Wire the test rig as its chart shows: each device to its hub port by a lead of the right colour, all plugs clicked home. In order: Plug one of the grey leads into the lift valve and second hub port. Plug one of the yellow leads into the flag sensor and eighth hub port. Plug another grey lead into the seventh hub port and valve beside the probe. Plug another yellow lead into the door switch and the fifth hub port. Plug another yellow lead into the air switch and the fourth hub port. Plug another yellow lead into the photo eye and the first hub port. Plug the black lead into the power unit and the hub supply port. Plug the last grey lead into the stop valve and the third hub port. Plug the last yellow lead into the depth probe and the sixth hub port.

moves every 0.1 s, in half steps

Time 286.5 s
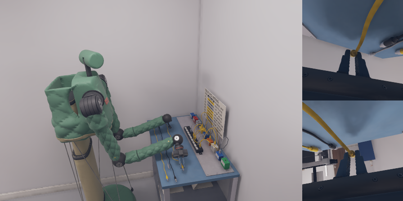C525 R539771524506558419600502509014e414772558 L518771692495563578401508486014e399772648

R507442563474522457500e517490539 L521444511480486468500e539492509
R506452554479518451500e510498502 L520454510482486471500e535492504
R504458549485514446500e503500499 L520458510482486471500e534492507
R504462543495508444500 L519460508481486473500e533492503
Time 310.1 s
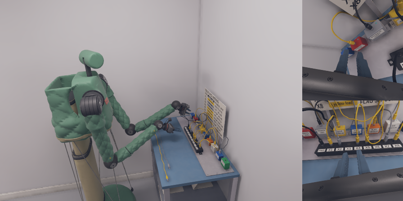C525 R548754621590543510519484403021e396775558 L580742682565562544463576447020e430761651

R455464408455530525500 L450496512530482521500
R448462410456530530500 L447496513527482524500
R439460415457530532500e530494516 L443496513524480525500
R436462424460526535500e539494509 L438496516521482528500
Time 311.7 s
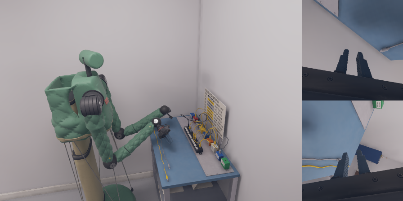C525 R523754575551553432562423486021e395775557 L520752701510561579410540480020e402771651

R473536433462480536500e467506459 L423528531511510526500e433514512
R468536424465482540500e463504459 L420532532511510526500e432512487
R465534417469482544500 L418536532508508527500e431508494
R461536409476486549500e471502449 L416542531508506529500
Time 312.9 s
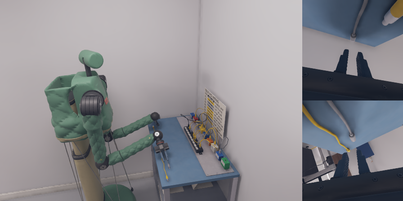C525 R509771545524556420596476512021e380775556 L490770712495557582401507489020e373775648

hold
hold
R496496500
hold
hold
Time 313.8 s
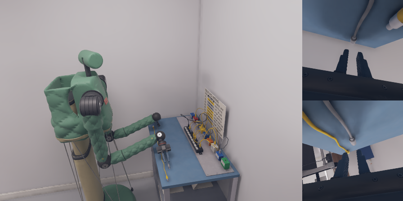C525 R512774544516557420599492514021e384775559 L491774714489557581401502486020e376775648

R520540487497498524500 L505542519500494506500
R507536483499500513500 L498536516499496502500
R499524487 L494526510
R497514492 L494514504500500500500
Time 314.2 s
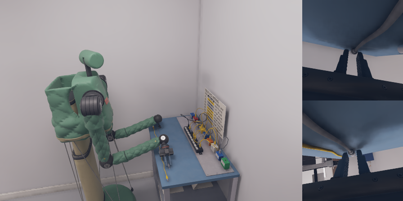C525 R514781542512558419599500514021e387775559 L492781717486557581401500483020e378775650

R498506495501500498479 L497506503500500500479
R499502497
L502500501
hold
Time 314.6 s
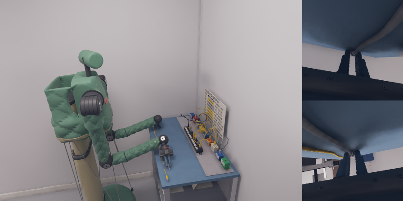C525 R514782541512558419599500514014e387775559 L492782717486557581401500483014e378775650

hold
hold
R503472510506504496500 L505470493498500499500
R506442522515508489500e530498510 L514440486495500496500
R514424536524512477500e542496508 L525424480487494480500e546494486
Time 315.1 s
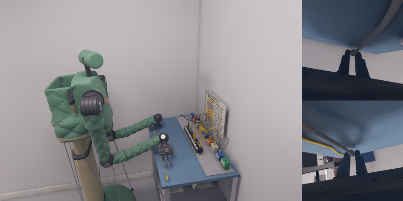C525 R515777543512561422599496511014e389774561 L493777716487559580401501483014e380775649

R519426542530516469500e548496504 L535424478478488463500e554494485
R523432544530520463500e546496510 L541430480476482453500e555494503
R528438542530520458500e543496505 L543438485476482452500e553494508
R530444542526520457500e537496504 L545444490476482452500e552492504
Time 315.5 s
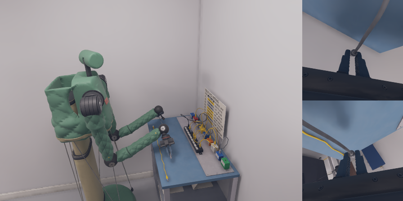C525 R520763552519572434595470495014e397774562 L502763713498572569408526471014e390774649

R534444544524522451500e537496504 L553442491475482451500e557492508
R534448540523524453500e532496506 L554444494478482454500e559490515
R537448537524524451500e536496497 L559444498477480456500e560490516
R540452535526524452500e535494499 L560448501476478458500e565486509
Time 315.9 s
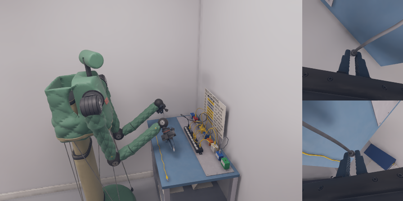C525 R528752561534574442578443473014e403773562 L513752712515581557425547453014e400772650

R540454534527524455500e534494507 L564448502475476460500e570482503
R544456531530526458500e543492505 L564450502473474461500e572480510
R545462527532526463500e547490506 L565452505470472462500e574478509
R547468521535524471500e555490503 L567456506467470465500e578474499
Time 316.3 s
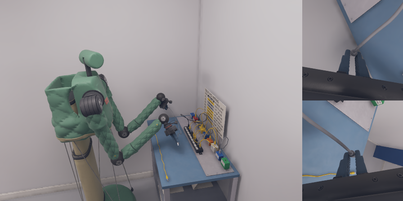C525 R536745567545573449554432451014e410772563 L525743712528584547448554434014e414768652

R550470520539522477500e558486511 L568458504466468467500e583468493
R552474517540520482500e564484507 L568462502464466472500e582466494
R553476519542520487500e571482496 L571464501461466473500e580464504
R553480528542518491500e570478503 L574466500460466477500e585456491
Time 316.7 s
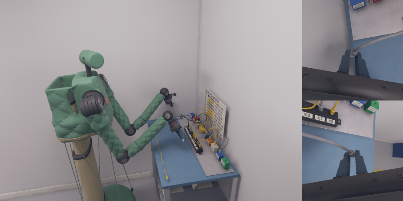C525 R548739573549579465533445423014e422769564 L542735714538587531481540410014e430761651

R555480540543516494500e569474515 L577468501458468481500
R558486569546512497500e568470530 L592470501457468483500
R558494592544510498500e565470526 L600478504462470487500e593438499
R551506614537506500500e559474513 L601486506470478490500e575450533
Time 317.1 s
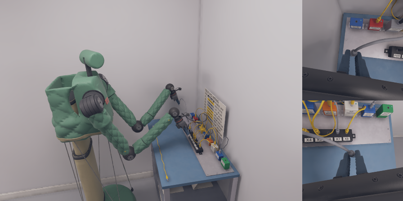C525 R561737586549586486523472407014e435764568 L561730714544589514506512401014e450749647

R541516627531504498500e546478514 L596496513478486491500e562458538
R535526633526504493500e532484511 L588510516487492488500
R531534631524506488500e518488520 L584522517495496485500
R532544623526508485500e511492509 L580542515501500481500
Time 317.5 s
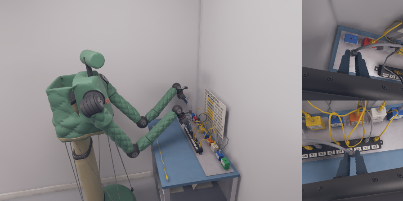C525 R569743612551586500518489402014e441761571 L581732718549587507514500401014e459742652

R534556618526508483500e514494497 L578560514506502481500
R535570590515508489500e525492486 L566590514505504487500
R534580561505504498500e527488498 L549608511
R524576531 L527602507
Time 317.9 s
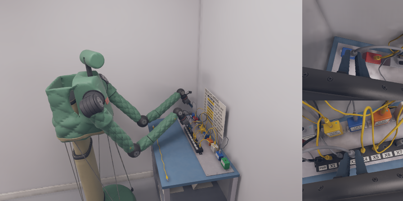C525 R577756632557582506512499401014e443760570 L595749721556582507513500401014e459743656

R513560512 L508576501500500500500
R500534500501500498500 L496540498
hold
hold
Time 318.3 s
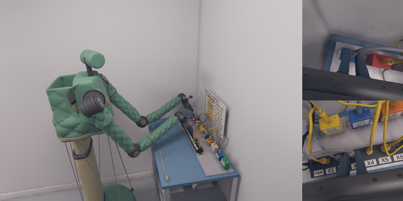C525 R578765634557582507512500401014e442760570 L597760721557582507513500401014e457744657

hold
hold
hold
R500498496
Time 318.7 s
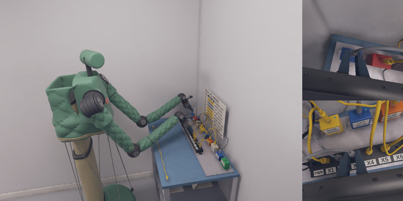C525 R578765634557582507512500401014e442760570 L597760721556582507513500401014e457744657

R500496496
hold
hold
hold
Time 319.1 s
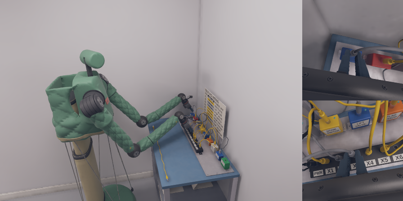C525 R579765633557582507512500401014e442760570 L596760721556582507513500401014e457744657

hold
R498506499 L497506497
R498514499 L497514497499500497500
R497518497 L497518497
R497516497 L497514497
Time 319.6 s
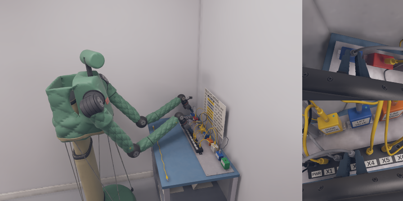C525 R579768633557582506512500401014e442761570 L596763721557582507513500401014e456745657

R497516497 L497514497
R496516498 L497516497
R499522497 L499522497
R499526497502498501500 L499526497
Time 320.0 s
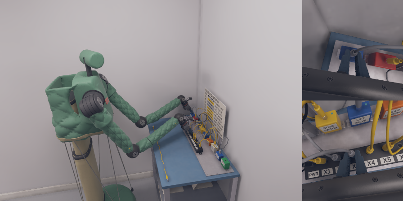C525 R578770633558581507512500401014e441761570 L596765721558581507513500401014e455746657

R499528497 L499528497
hold
R499506497 L499506497
R498494499 L499494497
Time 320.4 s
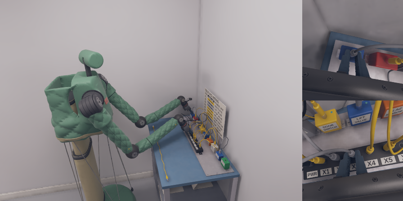C525 R578771633559581508513501401014e440761569 L596766721559581507513500401014e455746657

R498492499 L499492497
hold
hold
R498494499501500498500
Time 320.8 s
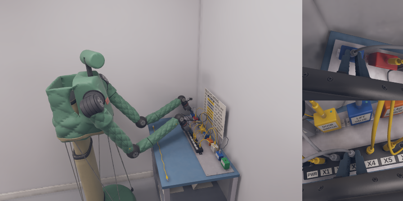C525 R578771633557582507512500401014e441761570 L596766721557582507513500401014e456746657

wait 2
L497494497
hold
L497494497500500500500
hold
R499494497501500498510 L497494497500500500510
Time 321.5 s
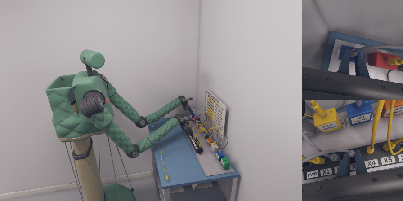C525 R578771633557582507512500401014e441761570 L596766721557582507513500401014e455746657

R499494497501500498507 L497494497500500500507
hold
L496496498
R491494496501500498500 L494490498
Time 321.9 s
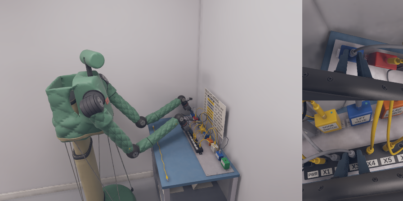C525 R578771633557582507512500401021e441761569 L596766721557582507513500401021e456746657

R476482495505496493500 L484470498503502499500
R464470494507496483500 L476452495508502497500
R461466489504502465500 L473446493515502495500
R458468485498508452500 L473446493522502494500
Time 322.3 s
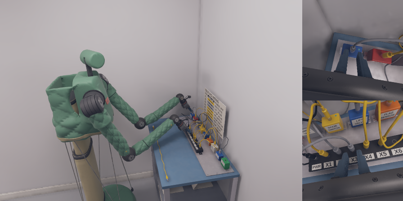C525 R572765632570570509512501401021e432766566 L592757720559580512512507401021e453748655

R457472483489510448500 L472452495528502494500
R458472481476510452500 L470458494533502494500
R459478475465510460500 L468460494538504496500
R462480465454512469500 L464466492541504499500
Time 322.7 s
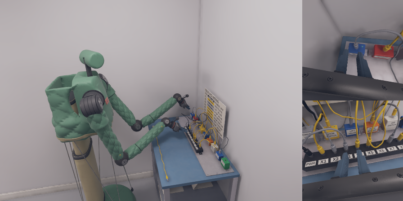C525 R563760627589546494503480402021e418771560 L585749719562573530510530405021e445753654

R465484458451514478500 L459468490542502502500e461524495
R466484452448518483500 L455472484542502504500
R464484444447520487500e503502476 L448474479540500508500
R462486439449520492500e504502474 L440478478540500514500
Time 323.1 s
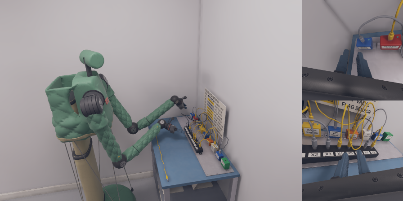C525 R557758617591528469488446417021e414772554 L576744716559564549507557418021e435759652

R461490432449522499500e502502475 L433482475540498518500
R458492429448524505500e500502478 L427488473539498522500
R459492430450524512500 L425492472533496524500
R461494430454522518500 L428496475528496526500
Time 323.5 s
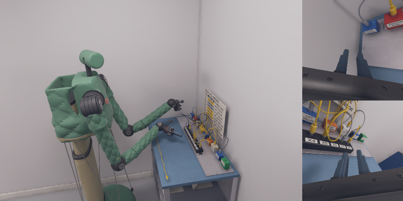C525 R548756603583517447481420443021e412773548 L561742710548558566497576435021e424764651

R462494433454522522500 L432498477524498527500
R462494435455522527500 L432502477521500528500
R462492439458520530500 L436504476517500526500
R462492439460520534500 L438506477515500526500
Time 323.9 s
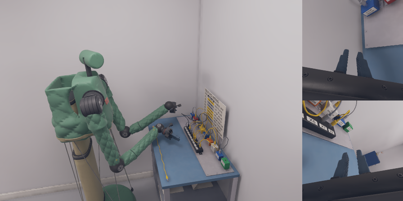C525 R541755590571513431492404474021e410774545 L548743705537556574482582446021e416768651

R464494440463520537500e503500488 L438508477514502525500
R464494440465520540500e503500486 L439510475513504527500
R465494438467518543500e499500487 L438512477512504529500
R464498436472516547500e486502498 L438512477511504531500
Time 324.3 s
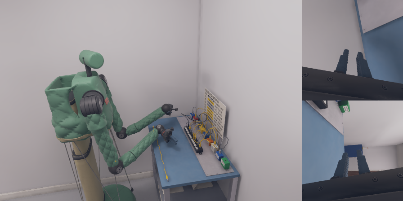C525 R534755577558513420519402498021e409774541 L535745701529556578464582455021e408770651

R463500431478514549500e463506522 L435514478511506532500
R463504431482512551500e452506532 L436514476511508532500
R465506427485508552500e447504539 L434518477511508532500
R466508419490504552500e457504521 L432518477512510535500
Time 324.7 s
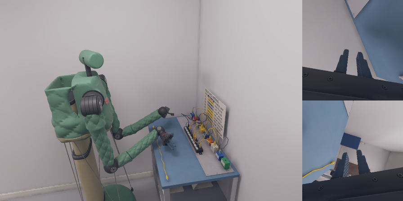C525 R527756562546522414554416507021e399775546 L522749696520555581443574464021e398772652

R464512414495502554500e467504495 L430522476511512537500
R464514408499498556500e477502476 L427526473510512539500e448508496
R465514406503494555500e462500502 L425526472509514541500e441504463
R463516401506492554500e458500509 L421532470509514541500e435504463
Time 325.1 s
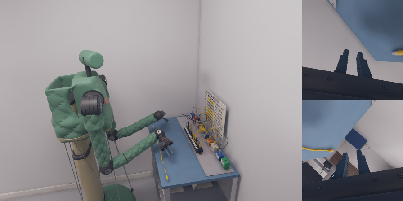C525 R520759543536539415582444509021e390776544 L507755690513554583421556475021e386774650

R456518402506490554500e464500488 L419534471508516540500e432504486
R455520404507488552500e475500462 L418540473506516539500e428502486
R452528401508488555500e470500490 L414548472501516539500e421498477
R453534410506494550500e475500509 L423552473499512534500e428496480
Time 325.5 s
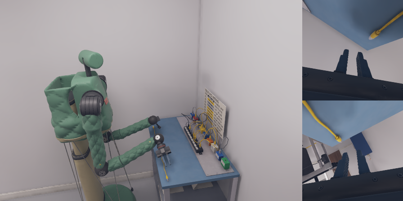C525 R512764525527552419595473514021e382776540 L493762684509554584408537486021e369775645

R457538435503502540500e485500520 L435552480498506527500
R470530466498506525500e497500524 L459540490500500517500
R485516490e501500524 L482520497
L494506500
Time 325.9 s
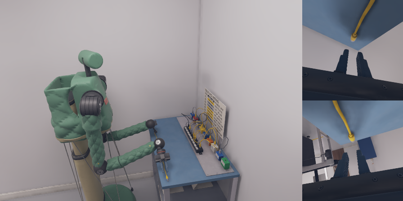C525 R506770515514557419599493512021e379776545 L483771681503555583403523488021e361774644

R497498501500500500500 L497498501
hold
hold
hold
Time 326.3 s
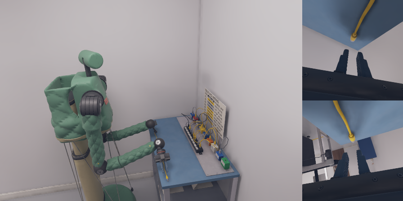C525 R506771515514557419599494513021e379776545 L483771681503556583404523488021e360774643

hold
R498496504 L498500504
R498496506
hold
hold
